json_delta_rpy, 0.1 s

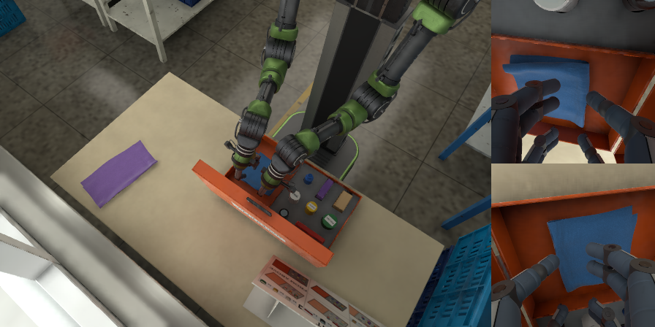R 576 -34 875, -14 5 -99, -99 0 14, 30, tips 0 -24 145, 12 23 146, -12 22 146. L 577 55 875, -14 -18 -97, 99 0 -14, 29, tips 0 24 145, 12 -23 147, -12 -23 147. Base. Camera 1013 279 1964, -37 -27 -89, -61 79 1

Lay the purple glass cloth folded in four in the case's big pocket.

{"right": {"position": {"x": -8.2, "y": 0.0, "z": 8.1}, "rotation": {"roll": 0.1, "pitch": -1.0, "yaw": 0.0}, "grip": 0.29, "thumb": {"thumb_x": 0.0, "thumb_y": -0.9, "thumb_z": 0.0}, "index": {"index_x": 0.0, "index_y": 1.0, "index_z": 0.0}, "middle": {"middle_x": 0.0, "middle_y": 1.4, "middle_z": 0.0}}, "left": {"position": {"x": -9.0, "y": 0.0, "z": 7.8}, "rotation": {"roll": 0.1, "pitch": -1.1, "yaw": 0.0}, "grip": 0.28, "thumb": {"thumb_x": 0.0, "thumb_y": 1.9, "thumb_z": 0.0}, "index": {"index_x": 0.0, "index_y": -1.3, "index_z": 0.0}, "middle": {"middle_x": 0.0, "middle_y": -1.8, "middle_z": 0.0}}}
